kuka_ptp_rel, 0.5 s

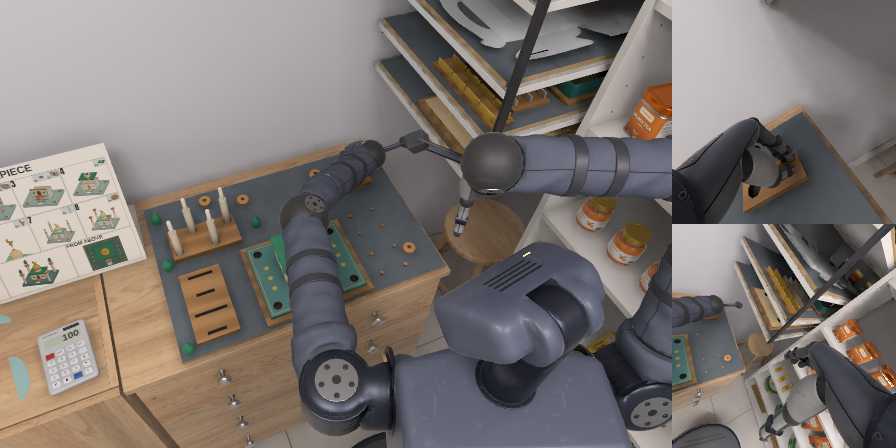R joints 156 11 -94 100 -59 105 -68, 330 0 444, 0 0 -100, 87 -50 0, 96, tips 15 -12 123, 21 106 124, 4 106 125, -13 107 122, -28 104 102. L joints 92 12 -117 49 70 -45 78, 782 120 53, 13 -14 -98, -94 -33 -8, 1, tips 15 -36 125, 24 -52 126, 7 -53 126, -10 -40 66, -21 -39 60. Torso joints 644. Base. Camera -198 250 1077, 61 -4 -79, -3 -100 2

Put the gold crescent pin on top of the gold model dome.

R: PTP_REL {A1 0.10, A2 -0.15, A3 0.07, A4 -0.21, A5 0.08, A6 0.13, A7 -0.04}
L: PTP_REL {A1 8.22, A2 7.49, A3 -1.94, A4 15.36, A5 -0.95, A6 -3.74, A7 5.52}
L: GRIP(0.0)
L: SET_thumb({thumb_x 0.9, thumb_y -4.6, thumb_z -1.2})
L: SET_index({index_x -0.3, index_y 1.6, index_z -0.7})
L: SET_middle({middle_x 0.0, middle_y 2.3, middle_z -1.1})
L: SET_ring({ring_x 0.1, ring_y 0.1, ring_z -5.8})
L: SET_little({little_x 0.2, little_y 0.1, little_z -3.8})
